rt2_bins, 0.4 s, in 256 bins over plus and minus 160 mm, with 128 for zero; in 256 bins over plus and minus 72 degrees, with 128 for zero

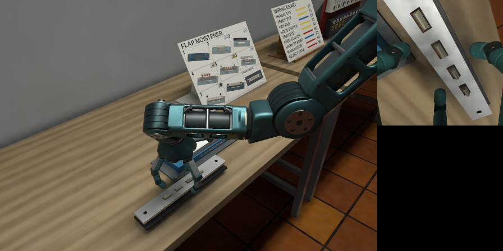R 386 313 53, -5 -1 -100, -65 76 2, 83, tips 0 -50 153, 43 25 152, -43 25 153. Base. Camera -81 563 590, 71 -43 -56, -55 -84 -5

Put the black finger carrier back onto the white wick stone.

0 128 128 107 128 128 128 111 128 128 128 128 128 128 128 128 128 128 128 128
